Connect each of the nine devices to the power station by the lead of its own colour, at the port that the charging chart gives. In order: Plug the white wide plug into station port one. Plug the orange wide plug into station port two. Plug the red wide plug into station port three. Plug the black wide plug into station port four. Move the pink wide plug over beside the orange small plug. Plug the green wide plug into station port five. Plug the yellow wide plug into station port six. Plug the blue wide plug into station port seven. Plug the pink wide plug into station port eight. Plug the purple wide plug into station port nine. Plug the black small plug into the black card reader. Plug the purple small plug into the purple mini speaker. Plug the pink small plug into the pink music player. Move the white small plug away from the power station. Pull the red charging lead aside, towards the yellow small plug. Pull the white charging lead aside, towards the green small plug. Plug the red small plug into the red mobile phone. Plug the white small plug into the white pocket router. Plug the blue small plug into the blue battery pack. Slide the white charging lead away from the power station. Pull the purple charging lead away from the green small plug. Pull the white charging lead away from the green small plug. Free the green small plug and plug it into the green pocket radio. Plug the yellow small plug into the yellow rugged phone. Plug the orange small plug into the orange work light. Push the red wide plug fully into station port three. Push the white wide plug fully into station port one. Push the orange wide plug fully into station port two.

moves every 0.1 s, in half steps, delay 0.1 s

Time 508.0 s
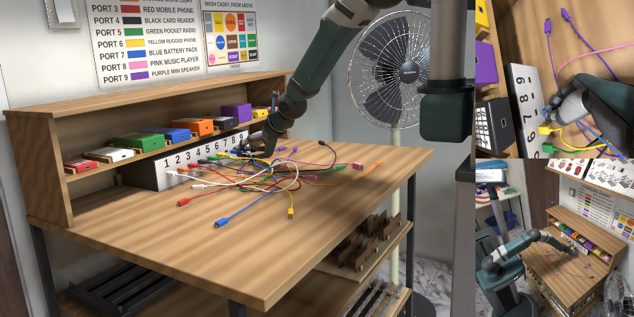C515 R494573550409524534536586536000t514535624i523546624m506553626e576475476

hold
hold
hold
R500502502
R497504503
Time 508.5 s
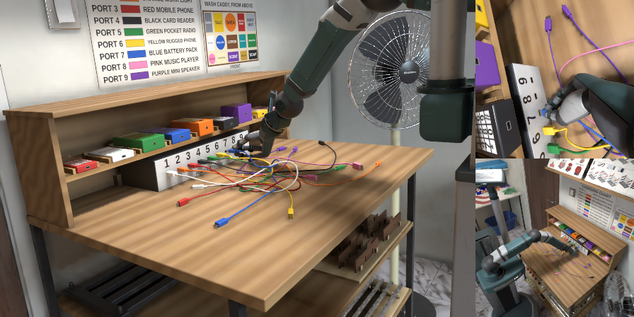C515 R493573550409524534536587535000t514535624i523546624m506553626e576476476

R495504503
R494504501t498512496
R493500503
R495498505
hold
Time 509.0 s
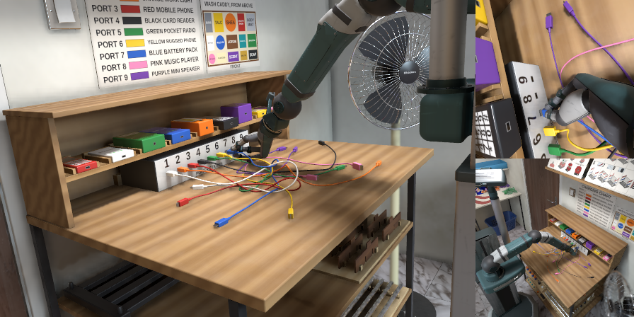C515 R492574551409524534536587535000t514535624i523546624m506553626e576478476

Rt498514495m499489494
Rt499516494i500502500m499488493
Rt499518493i500501500m499487493
R498498501500502502500t499521492i500499500m499486493
R498500501495506505500t500523491i500498499m498485492
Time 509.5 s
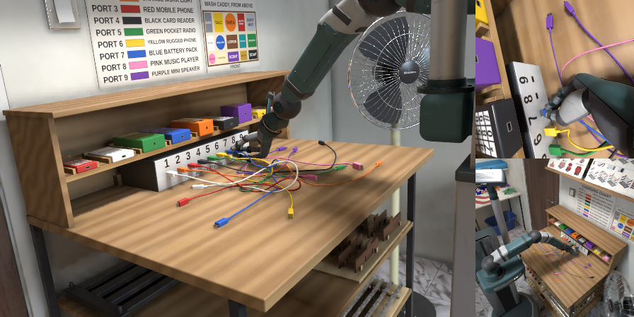C515 R492574551409524534535587534000t514535624i523546624m507553626e576478476

R495500503494508507500t500524490m498484491
R492498506502498499500
R492496508510488492500i499499499
R489496510
R486498509500500502500
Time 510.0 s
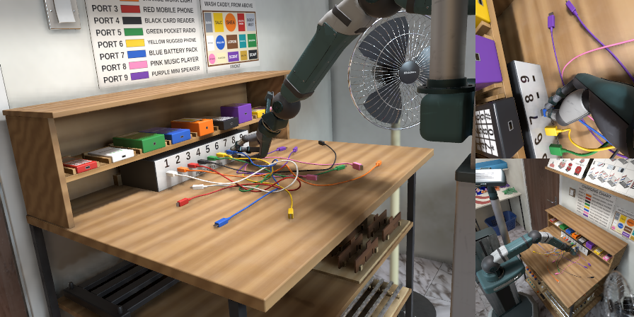C515 R491573552409524533536586536000t514537623i523547624m504553626e576479476

R484498508497504503500t500520492i499496499
R484498508t504521492i497491496m501486493
R487496511
R489498512
hold
